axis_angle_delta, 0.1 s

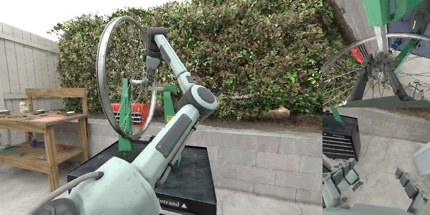R 275 -280 1184, 62 49 -61, 62 -79 -1, 116. L 430 731 1253, 23 70 -68, -52 -51 -69, 21. Camera 114 80 1192, 50 86 -11, 86 -50 0

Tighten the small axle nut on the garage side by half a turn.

right position: 0.0 0.0 0.0
left position: -0.1 -0.1 -0.1; rotation: 0.72 -0.69 0.03 8.8
